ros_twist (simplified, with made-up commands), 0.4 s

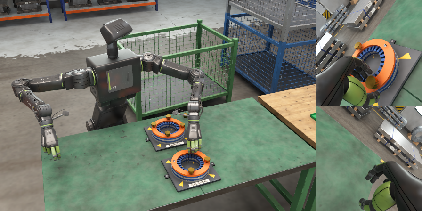R 340 -479 167, 0 1 -100, 99 -17 0, 46, tips 15 17 125, 23 77 125, 6 77 125, -10 41 66, -21 39 60. L 578 176 89, 2 2 -100, -81 58 0, 44, tips 18 -19 124, 22 -79 126, 3 -76 125, -12 -75 122, -27 -77 109. Base. Camera 1670 -667 1217, -73 43 -53, 51 86 -1

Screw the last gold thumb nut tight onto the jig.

right_twist: {linear: {x: 0.000, y: 0.000, z: 0.000}, angular: {x: 0.00, y: 0.00, z: 0.00}}
right_gripper: {position: 0.045}
right_thumb: {thumb_x: 0.000, thumb_y: 0.000, thumb_z: 0.000}
right_index: {index_x: 0.000, index_y: 0.000, index_z: 0.000}
right_middle: {middle_x: 0.000, middle_y: 0.000, middle_z: 0.000}
right_ring: {ring_x: 0.000, ring_y: 0.000, ring_z: 0.000}
right_little: {little_x: 0.000, little_y: 0.000, little_z: 0.000}
left_twist: {linear: {x: 0.000, y: 0.002, z: 0.003}, angular: {x: 0.00, y: 0.00, z: 0.00}}
left_gripper: {position: 0.047}
left_thumb: {thumb_x: -0.001, thumb_y: -0.006, thumb_z: 0.001}
left_index: {index_x: -0.001, index_y: 0.004, index_z: 0.000}
left_middle: {middle_x: 0.002, middle_y: 0.002, middle_z: 0.003}
left_ring: {ring_x: 0.000, ring_y: -0.002, ring_z: 0.000}
left_little: {little_x: 0.000, little_y: -0.005, little_z: 0.000}
cmd_vel: {linear: {x: 0.000, y: 0.000}, angular: {z: 0.000}}
